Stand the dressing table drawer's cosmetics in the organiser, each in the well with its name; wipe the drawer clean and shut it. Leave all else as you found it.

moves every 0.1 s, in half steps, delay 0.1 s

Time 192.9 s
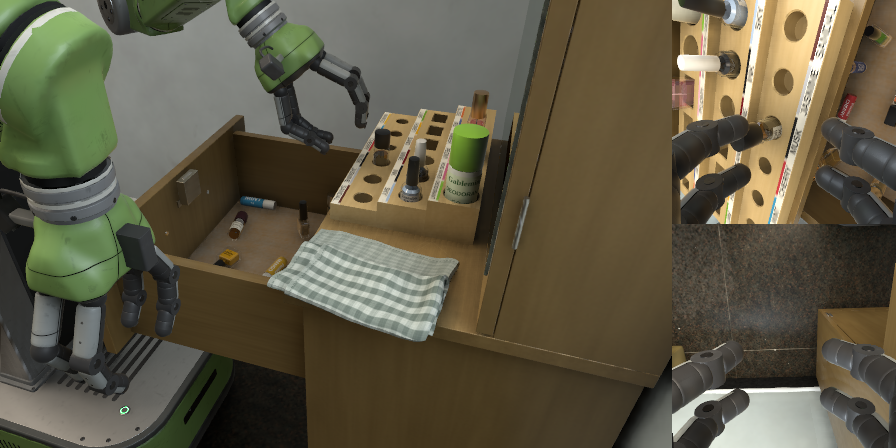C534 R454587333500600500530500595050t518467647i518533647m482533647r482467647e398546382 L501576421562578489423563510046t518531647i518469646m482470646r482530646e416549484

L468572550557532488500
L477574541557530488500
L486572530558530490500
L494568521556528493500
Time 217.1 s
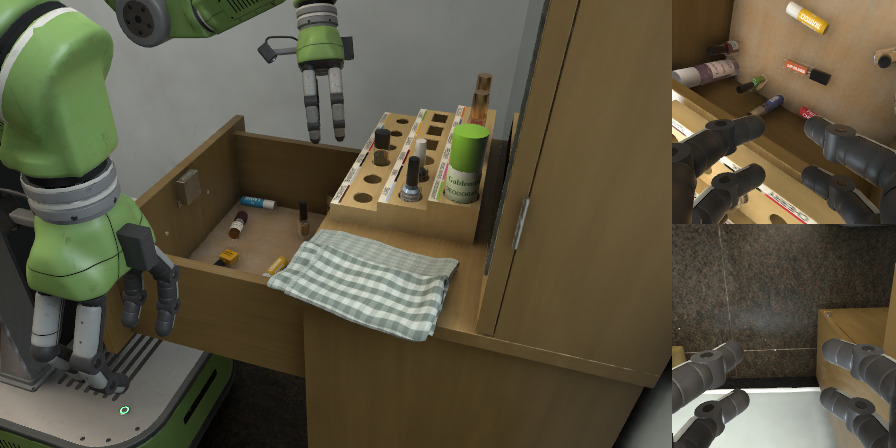C534 R454587333500600500530500595050t518467647i518533647m482533647r482467647e398545382 L496585434510588454506545589025t519520647i518480647m482480647r482520646e423555489

L475544481521556474500
L479542481522556476500
L483542485523556478500
L484540484521558479500
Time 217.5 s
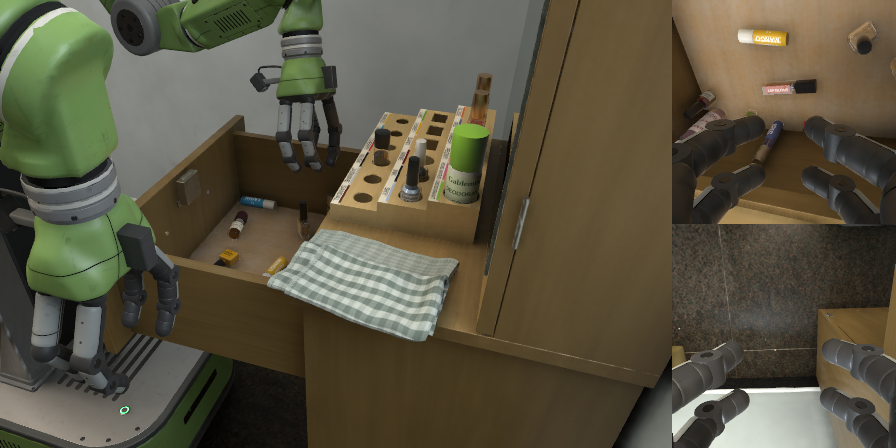C534 R454587333500600500530500595050t518467647i518533647m482533647r482467647e398545382 L491595430510593465548526584025t519520647i518480647m482480647r482520646e420558487

L487542485521558481500
L491540484521558481500
L493540485522560483500
L495540485520560485500
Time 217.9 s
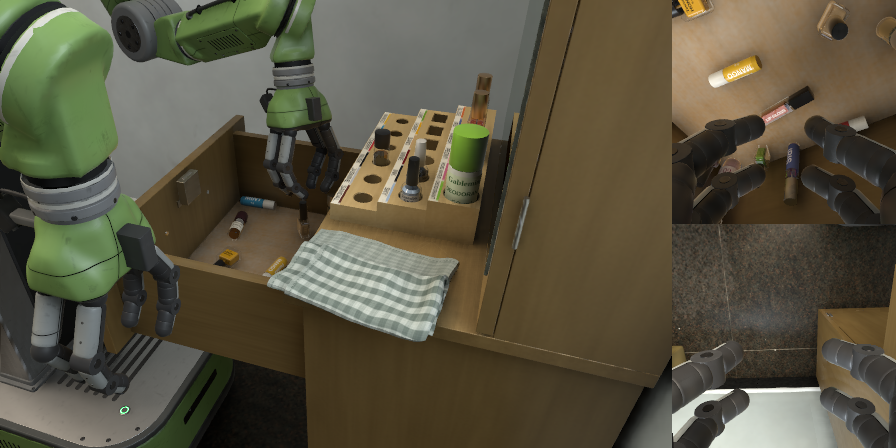C534 R454587333500600500530500595050t518467647i518533647m482533647r482467647e398545382 L489604427511596476581506558025t519520647i518480647m482480647r482520646e420560485

L497542484521560487500
L502544485521560487500
L503546484522560489500
L505548484522560489500
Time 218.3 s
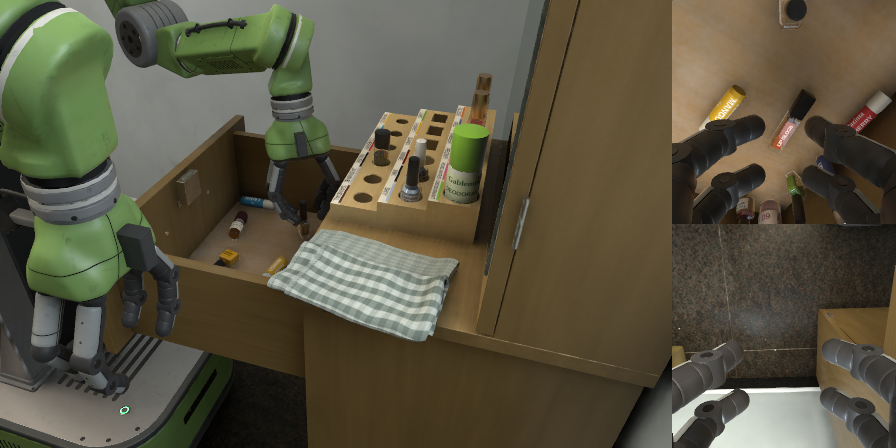C534 R454587333500600500530500595050t518467647i518533647m482533647r482467647e398545382 L489613424511599487598492518025t519520647i518480647m482480647r482520646e423561482

L511552482518556492500
L517554482517548495500
L518546484511532496500
L515532489505516496500
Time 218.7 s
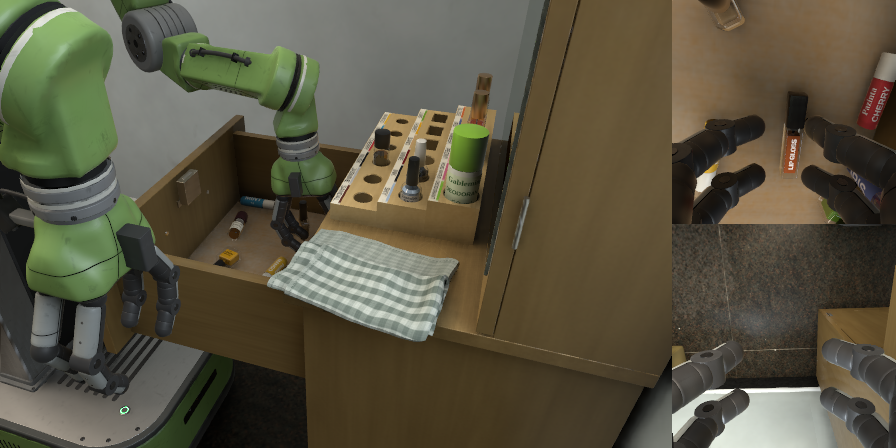C534 R454587333500600500530500595050t518467647i518533647m482533647r482467647e398545382 L492625420512599496597488479025t519520647i518480647m482480647r482520646e427561476

L507516496
hold
hold
hold
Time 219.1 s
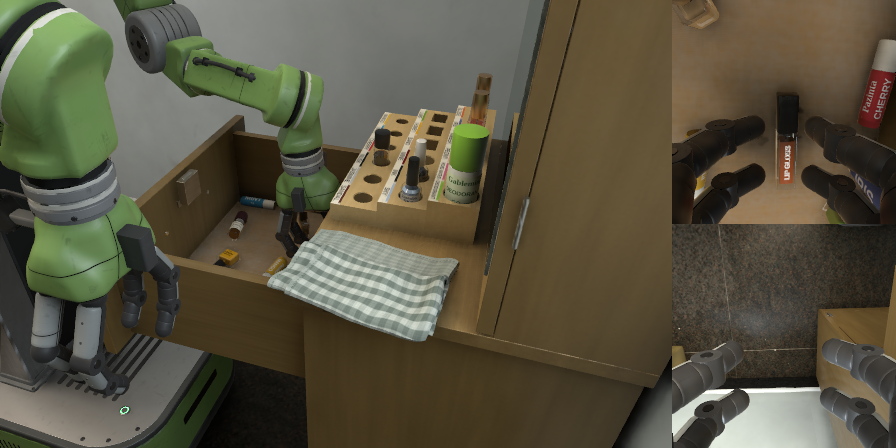C534 R454587333500600500530500595050t518467647i518533647m482533647r482467647e398545382 L494628419513599497596487475025t519520647i518480647m482480647r482520646e429561474

L503508501
L506518500
L506524500500498500500
L504524501
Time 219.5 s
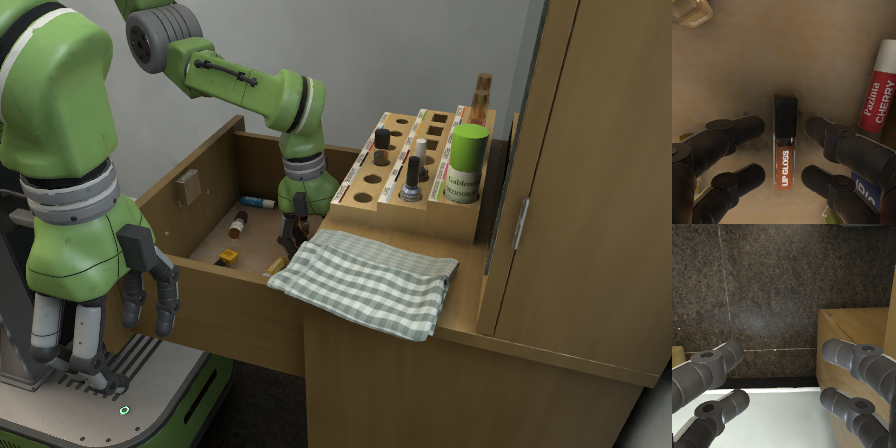C534 R454587333500600500530500595050t518467647i518533647m482533647r482467647e398545382 L495630419513599497596487475025t519520647i518480647m482480647r482520646e430561473

L503522501
L500518500498500501500
L498512501
hold
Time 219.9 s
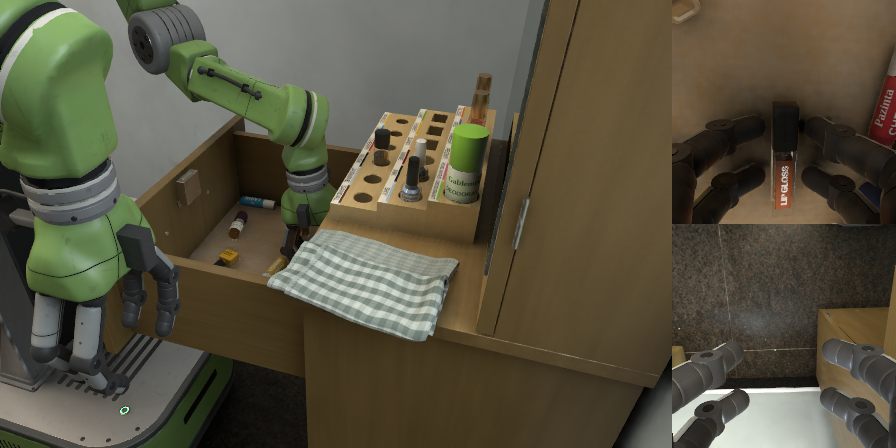C534 R454587333500600500530500595050t518467647i518533647m482533647r482467647e398545382 L495635419512599497596487476024t519520647i518480647m482480647r482520646e431561472

Li500499500
hold
Lt500496499i500503500m500502500r500498500
Lt500494499i500504500m500504500r500496500
L501500502i500504500r500496500
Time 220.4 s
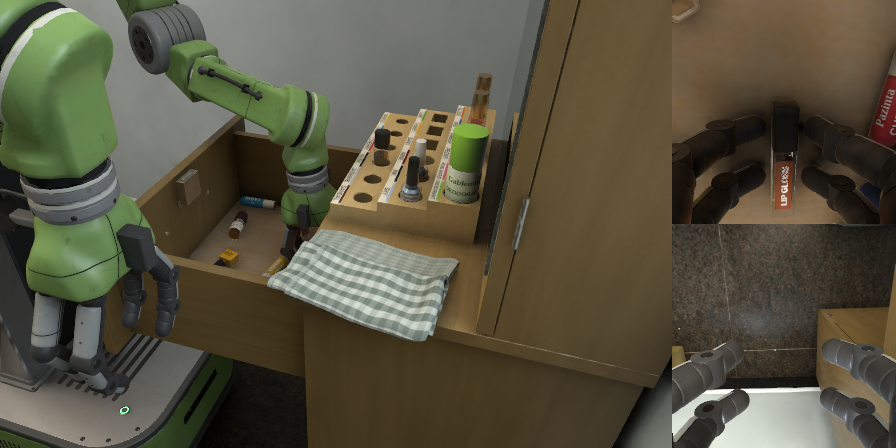C534 R454587333500600500530500595050t518467647i518533647m482533647r482467647e398545382 L495635419512599497596487476021t519518647i518481646m482480646r482520646e431561472

Lt500496500i500504500m500504500r500496500
Lt500496500i500504500m500504500r500496500
Lt500501500i500499500m500504500r500496500
Lt499500500i500501500m500501500r500499500
Lt500495498i500507497m500507497r500494497
Lt500490497i500514495m500513495r500487495
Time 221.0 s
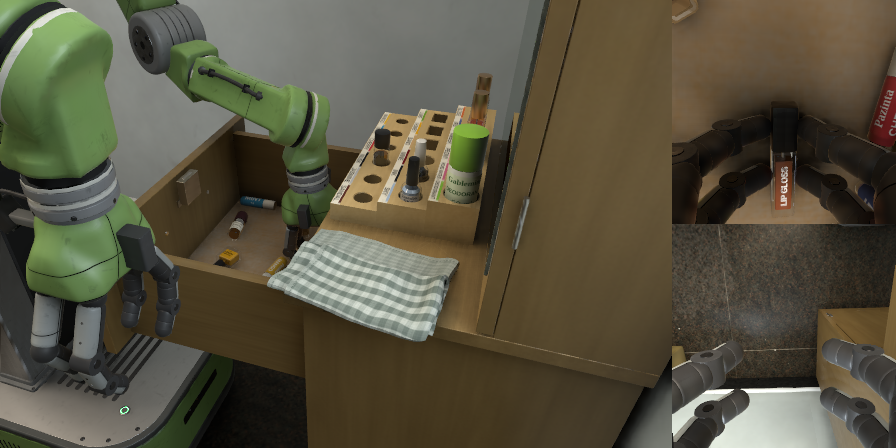C534 R454587333500600500530500595050t518467647i518533647m482533647r482467647e398545382 L495635419512599497596487476015t519515647i518484647m482485647r482515647e431561472

Lt500488495i500517493m500516493r500483493
hold
Lr500485494
hold
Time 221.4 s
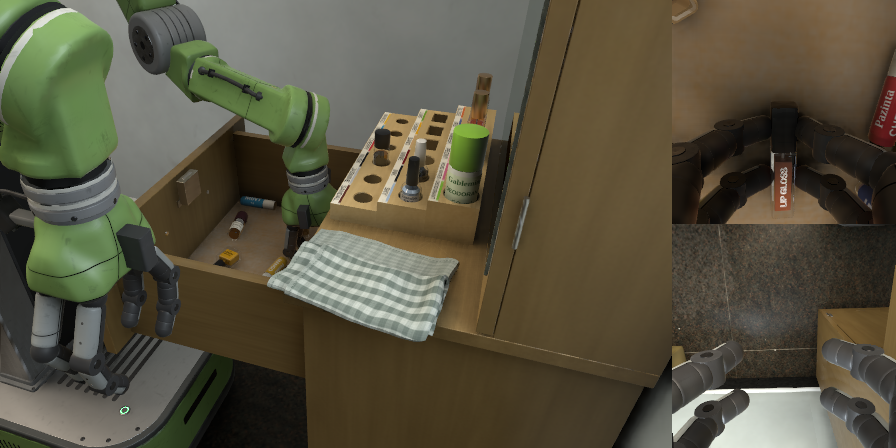C534 R454587333500600500530500595050t518467647i518533647m482533647r482467647e398545382 L495635419512599497596487476011t519513646i518486646m482486646r482514646e431561472

Lt500490496
hold
L496496501
L490480507497496499500
L480458517495488497500
L475432527491470497500
L475416533484452495500
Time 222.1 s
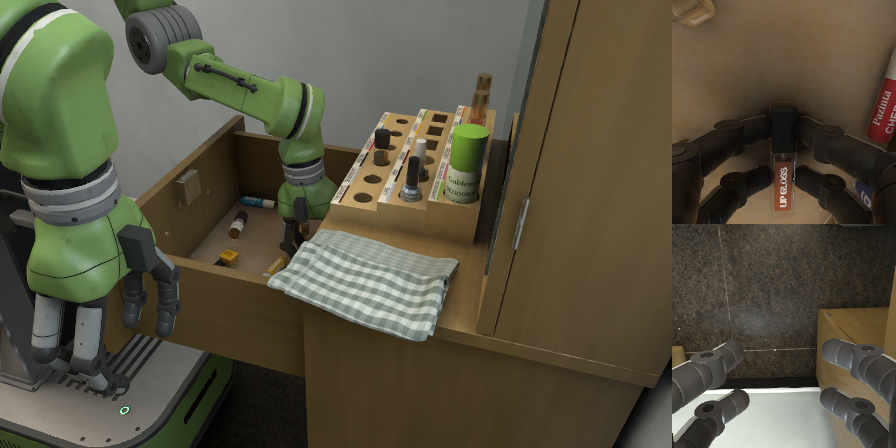C534 R454587332500600500530500595050t518467647i518533647m482533647r482467647e398545382 L494631420514599496597486480011t519513646i518486646m482486646r482514646e428562475

L481412533478440496500
L488418529476436497500
L497424524474436498500
L501428523473436500500
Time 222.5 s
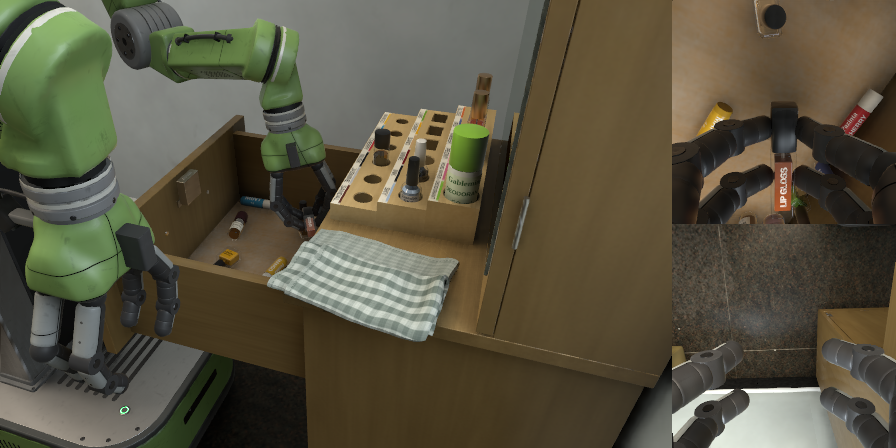C534 R454587333500600500530500595050t518467647i518533647m482533647r482467647e398545382 L490614426520597488596482520011t519513646i518486646m482486646r482514646e419563484

L505430523473436502500
L511432522471436503500
L517432522471438503500
L526432521470440503500
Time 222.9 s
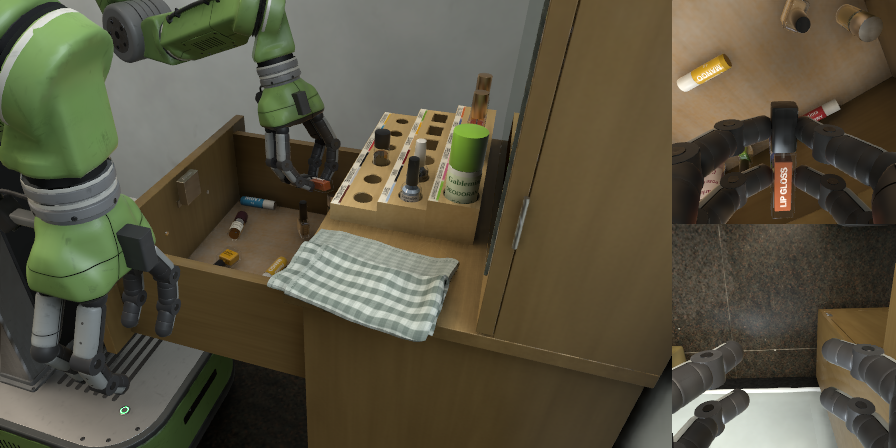C534 R454587333500600500530500595050t518467647i518533647m482533647r482467647e398545382 L491599430528594480577491564011t519513646i518486646m482486646r482514646e415561488

L536432522468440506500
L547432523468440506500
L560434525468440506500
L571440526468440504500
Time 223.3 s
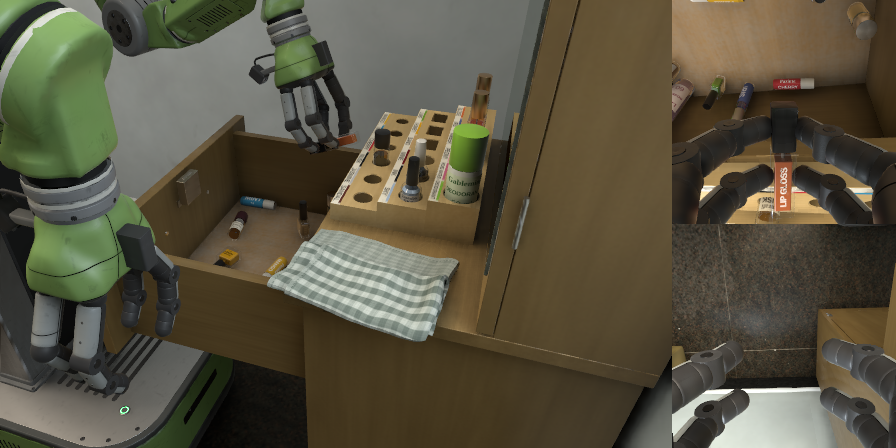C534 R454587333500600500530500595050t518467647i518533647m482533647r482467647e398545382 L499585434535590473542511590011t519513646i518486646m482486646r482514646e416558489

L575448527465440503500
L575456525465442503500
L568464523465442501500
L563470520462444499500
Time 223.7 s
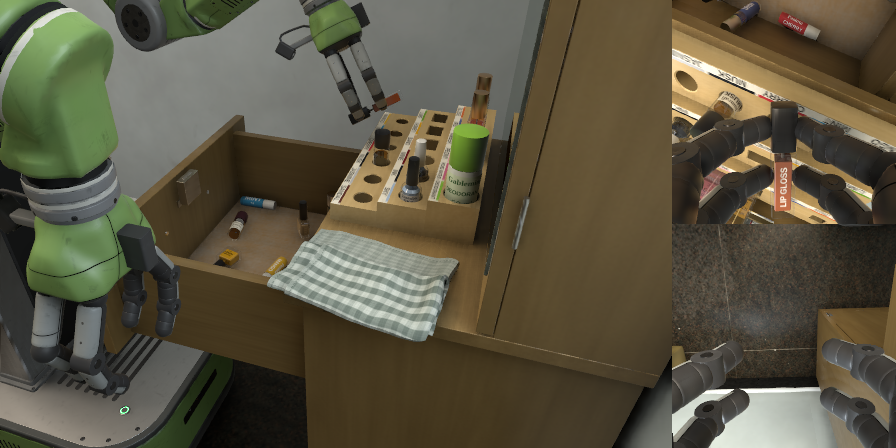C534 R454587333500600500530500595050t518467647i518533647m482533647r482467647e398545382 L514574439545584468501535594011t519513646i518486646m482486646r482514646e423556487

L555476521460444498500e509510503
L550480520457446497500
L543484518455448497500
L541484516453450498500
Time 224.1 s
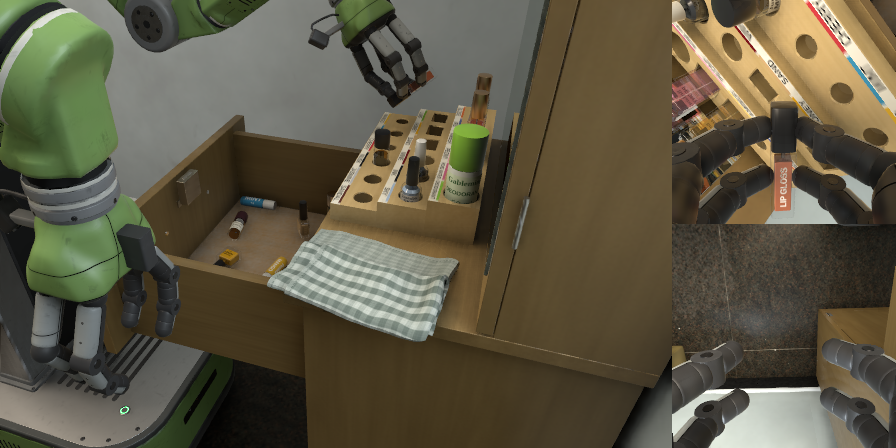C534 R454588333500600500530500595050t518467647i518533647m482533647r482467647e398546382 L527569443558574466467559573011t519513646i518486646m482486646r482514646e426557487

L536486516451452499500
L535488516449456497500
L533490517447458498500
L530492516445460498500
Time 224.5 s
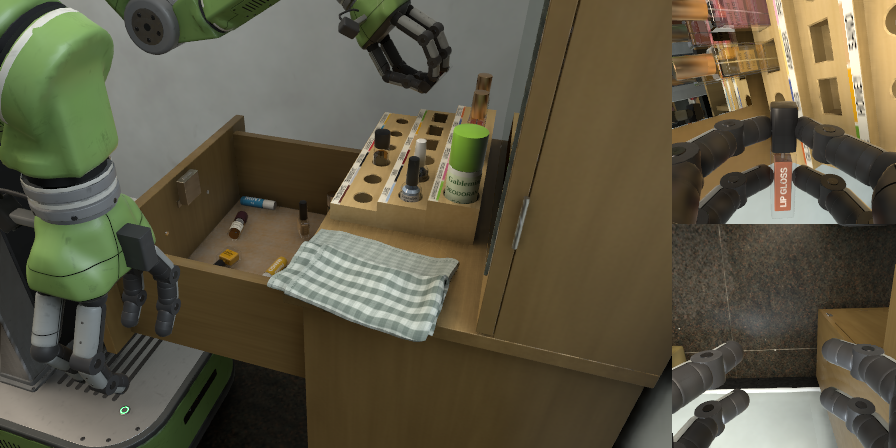C534 R454587333500600500530500595050t518467647i518533647m482533647r482467647e398546382 L536565446570562465448578534011t519513646i518486646m482486646r482514646e425558489

L528492514443462499500
L527492512441464498500
L525494513439468498500
L525494513439470498500
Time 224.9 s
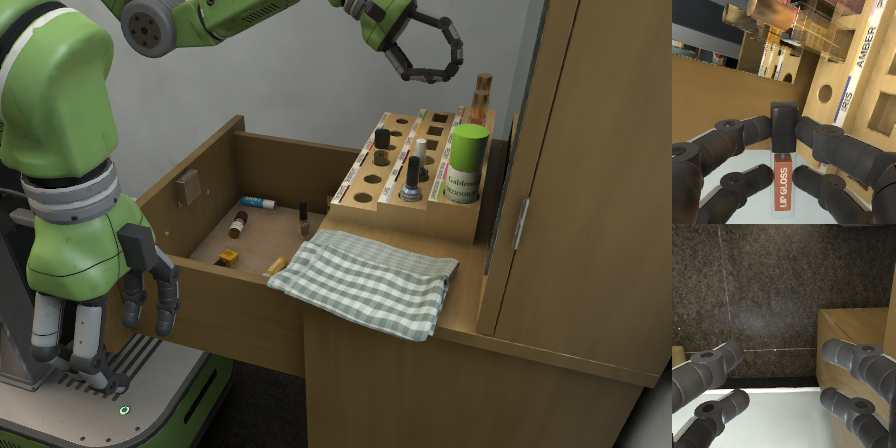C534 R454587333500600500530500595050t518467647i518533647m482533647r482467647e398546382 L543563449580547463445582485011t519513646i518486646m482486646r482514646e422560490

L524494511437474499500
L524494509437476499500
L524498509435480500500
L521500506433484500500
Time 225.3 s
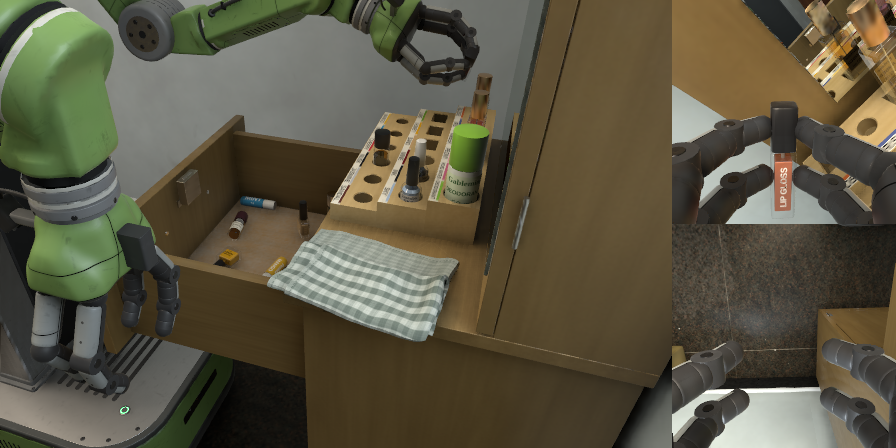C534 R454587333500600500530500595050t518467647i518533647m482533647r482467647e398546382 L549562451587530462452565441011t519513646i518486646m482486646r482514646e421562491

L520504504433486500500
L518506498433488500500
L514512491437492499500
L508516485445496498500
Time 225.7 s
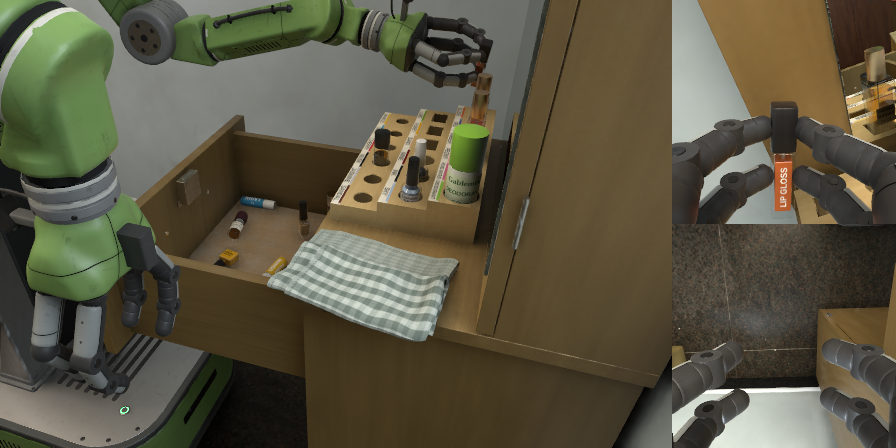C534 R454587333500600500530500595050t518467647i518533647m482533647r482467647e398546382 L554562452591512461459528413011t519513646i518486646m482486646r482514646e421563491

L501520483462498499500
L496520480477500501500
L496512487
hold
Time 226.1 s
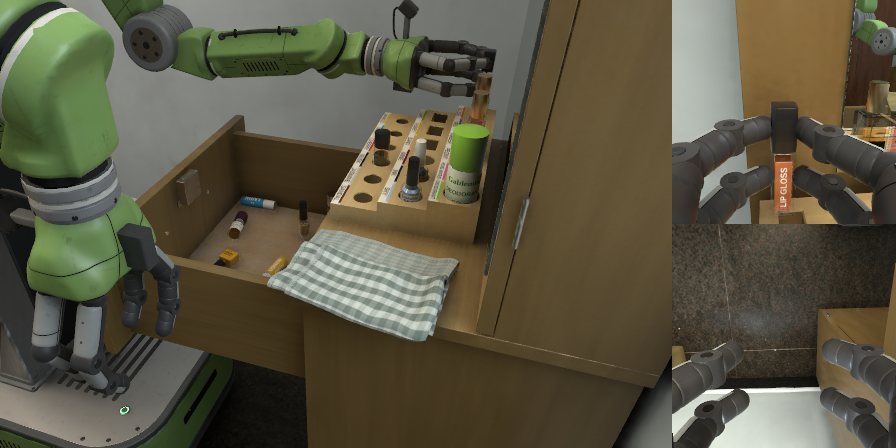C534 R454587333500600500530500595050t518467647i518533647m482533647r482467647e398546382 L555566448592501461461501408011t519513646i518486646m482486646r482514646e422566491

hold
hold
L498502501
L497506499r500486495
L497508499
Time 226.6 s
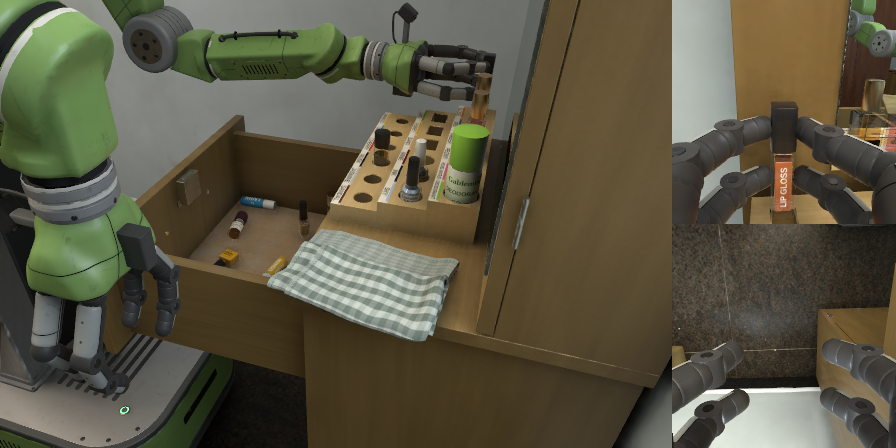C534 R454587333500600500530500595050t518467647i518533647m482533647r482467647e398546382 L555567447592500461461500408011t519513646i518486646m482486646r482514646e422566490

L497508499
L498510501
L498512501
L499510503
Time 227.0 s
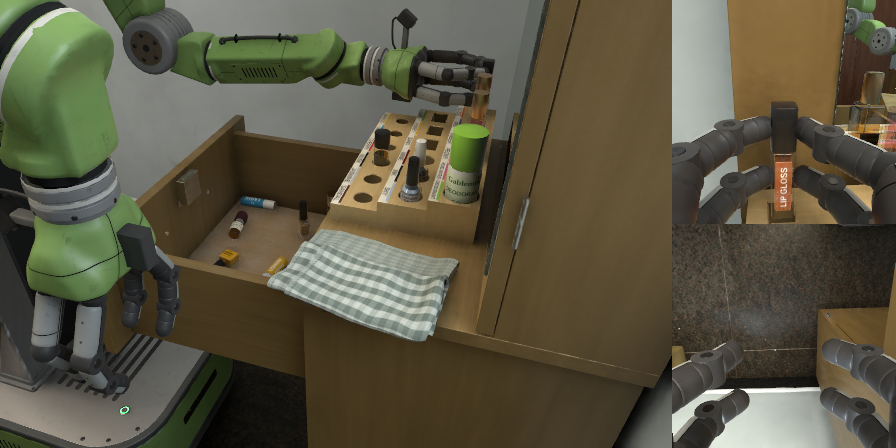C534 R454587333500600500530500595050t518467647i518533647m482533647r482467647e398546382 L554569447592500461461500408011t519513646i518486646m482486646r482514646e422567490

L500508500
L498512501
L498512501
L499510503
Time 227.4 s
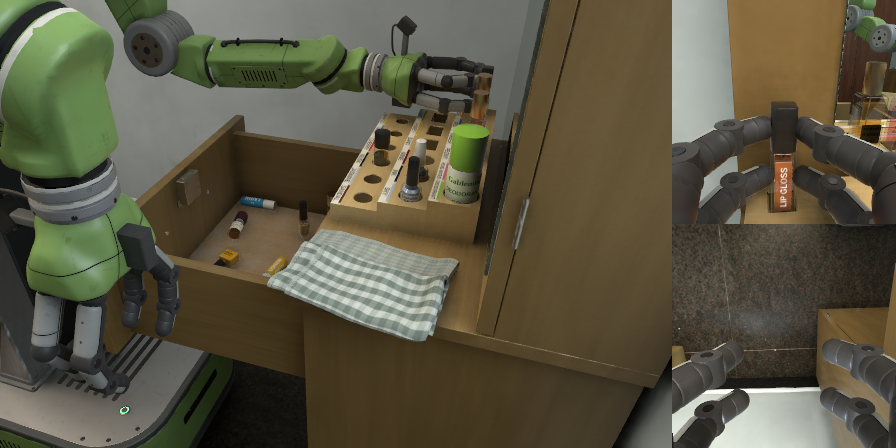C534 R454587333500600500530500595050t518467647i518533647m482533647r482467647e398546382 L554571447592500461461500408011t519513646i518486646m482486646r482514646e422568490

L499506503
hold
L498500501
hold
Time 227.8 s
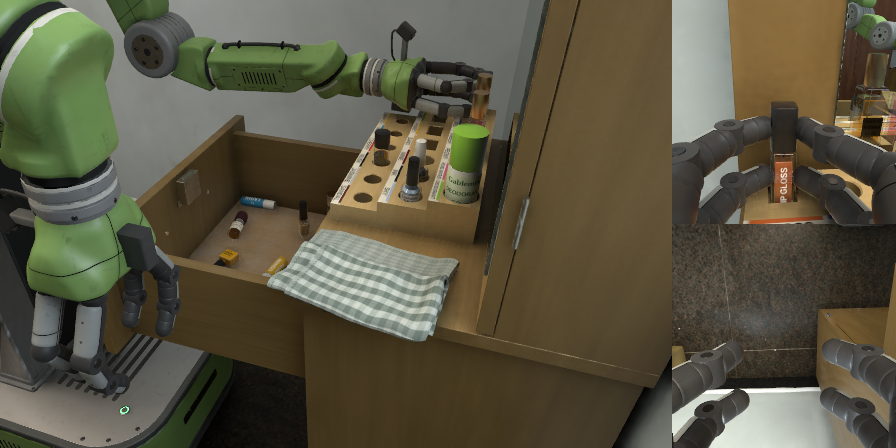C534 R454587333500600500530500595050t518467647i518533647m482533647r482467647e398546382 L554573447592500461461500408011t519513646i518486646m482486646r482514646e422569490

hold
Lt500491496i500513495m500512495r500489496
Lt500497499i500505499m500505499r500496499
Lt500501500i500499500m500499500r500501500
Lt500501500i500499500m500499500r500501500
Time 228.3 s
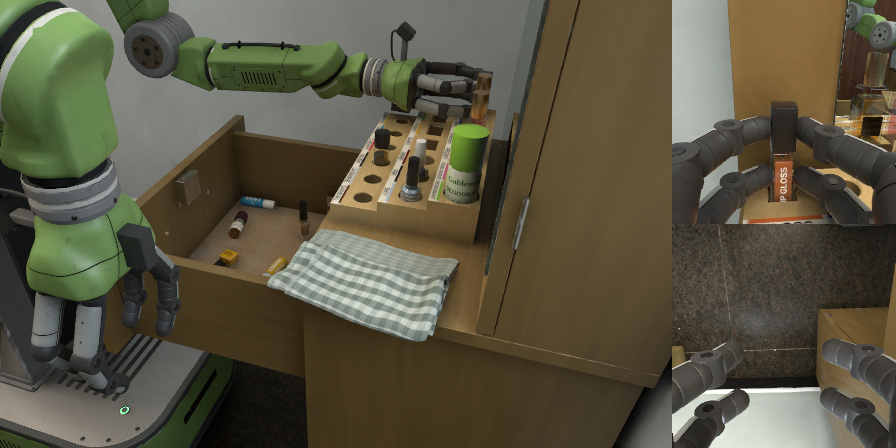C534 R454587333500600500530500595050t518467647i518533647m482533647r482467647e398546382 L554573447592500461461500408012t519513646i518485646m482485646r482514646e422569490

Lt500502500i500498500m500498500r500502500
Lt500502500i500498500m500498500r500502500
Lt500503500i500497500m500497500r500503500
Lt500503500r500503500
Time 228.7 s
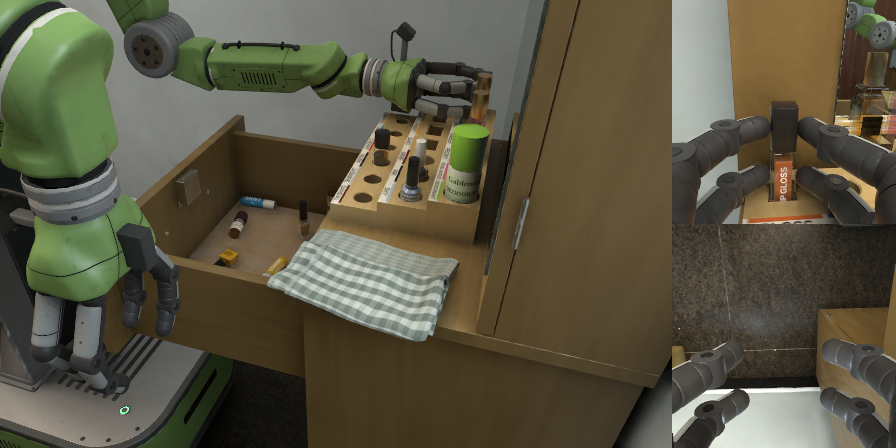C534 R454587333500600500530500595050t518467647i518533647m482533647r482467647e398546382 L554573447592500461461500408017t519516646i518483646m482483647r482517647e422569490

Lt500503500
hold
Lr500501500
Lt500501500
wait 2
R519492507498496501500t500505500i500495500m500495500r500505500 L482492510
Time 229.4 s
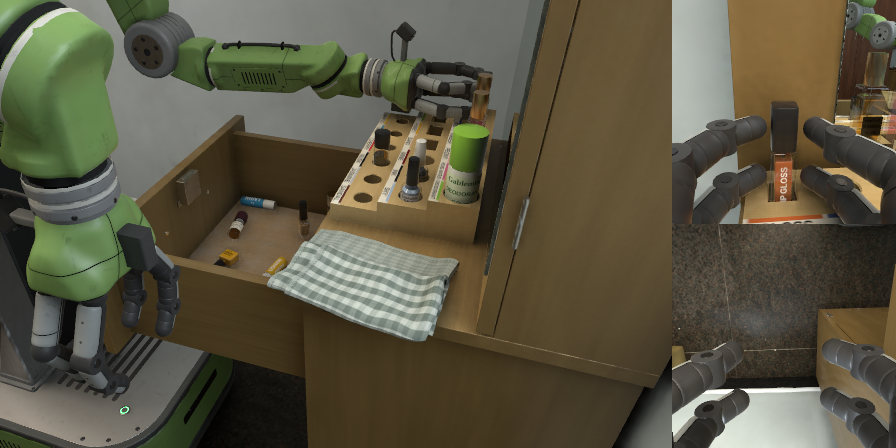C534 R454587333500600500530500595050t518467647i518533647m482533647r482467647e398546382 L554573447592500461461500408023t519520646i518481646m482481647r482520647e422569490

R540484515496490501500t500511500i500489500m500489500r500511500 L467486523503500501500
R556478533490478501500t500512500i500488500m500488500r500512500 L474480544517502507500
R561476548484464503500t500508498i500487497m500487497r500513497 L492478561532504515500
R558478564481452506500t500501500i500498500m500498500r500502500 L504484566545504522500
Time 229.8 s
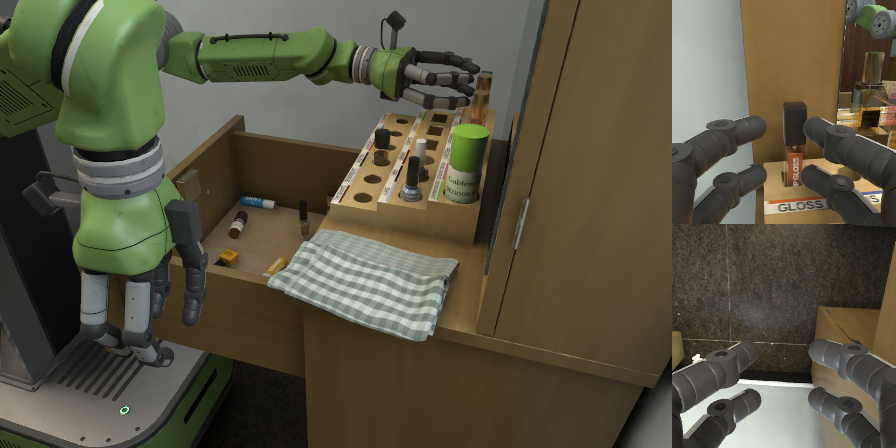C534 R463584337499600495519505598029t518478647i518523647m482523647r482477647e402544382 L550570453592507460460506409023t519520646i518481646m482481647r482520647e417568492

R549482570478444509500t500506499i500492498m500492498r500508498 L505494557553508527500
R539486576476440512500t500516495i500479492m500479492r500521492 L506498546555514529500
R528488577476440512500t500501501i500501501m500501501r500499501 L504502541556518531500
R522492577477440514500t500495502 L503504535556522531500
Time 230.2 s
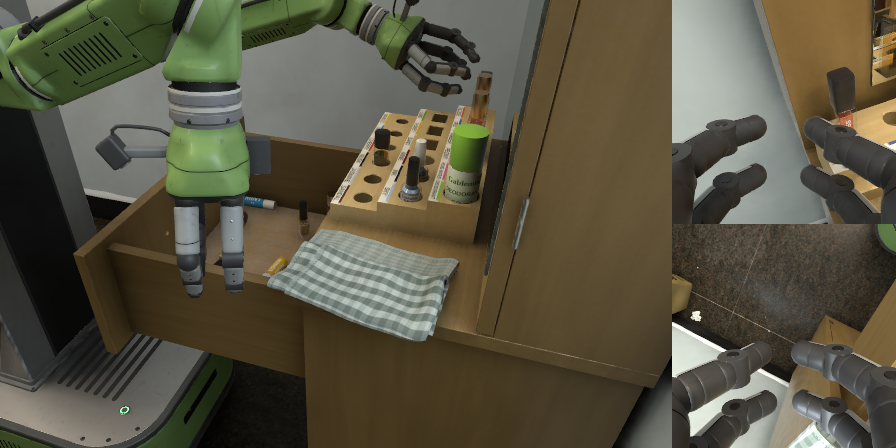C534 R473581351497597478478521595003t518489643i518508642m482508642r482492642e405543389 L551571464584537462450530419023t519520646i518481646m482481647r482520647e421563493

R518496578477440514500 L502504533554526531500
R515498579476442516500 L501504529549532531500
R511500582476442516500 L503506529548536531500
R510502585476442516500 L500508527546540532500
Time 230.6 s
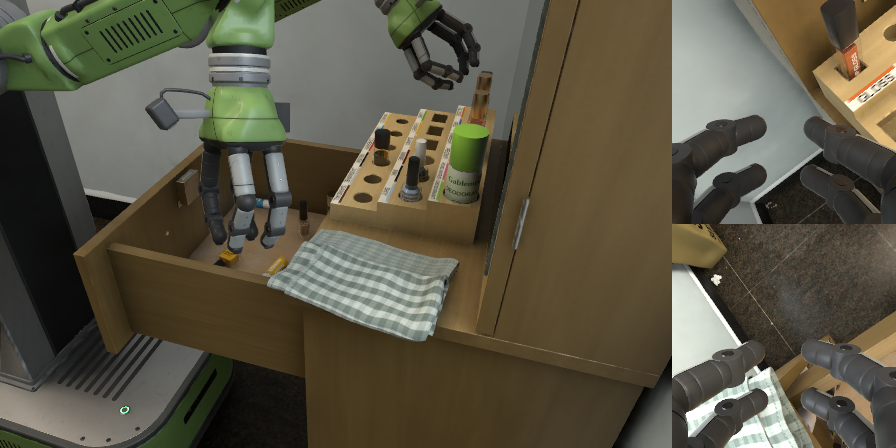C534 R477580367500592460439531573023t518480647i518519647m482519647r482480647e403543397 L551573471566567466428543445023t519520646i518481646m482481647r482520647e435556493

R506506586475442514500 L496508528543542530500
R503510589475442514500e475502527 L491508532539546530500
R501514590474442512500e474500523 L488508535536550527500e567460506
R500520588474440510500e472506519 L479508540532554521500e551472509
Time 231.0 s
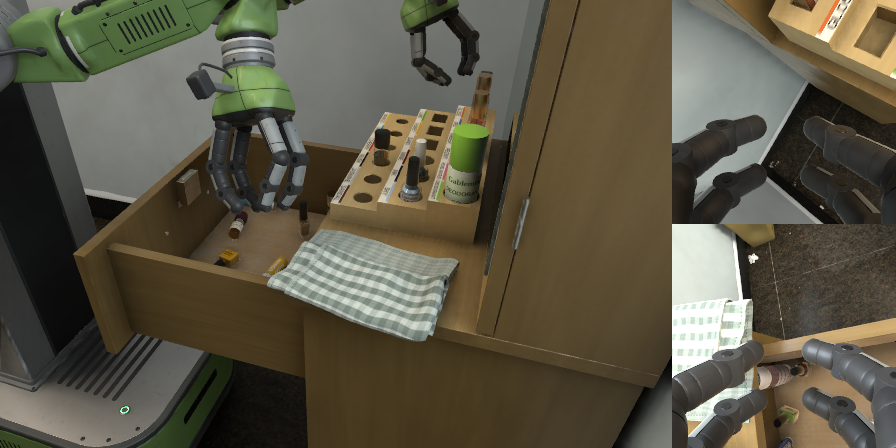C534 R479581385510583446412533534024t518480647i518520647m482520647r482480647e398543403 L550575478540587472409537484023t519520646i518481646m482481647r482520647e450546494

R500526586473440508500e471518513 L468512546528558516500e533484511
R501528582475440506500e483508507 L461508548526560509500e512492511
R502534573475440506500e470524503 L454510548523560501500e502498508
R504542560474440504500e481520500 L451510543522562497500e482514510
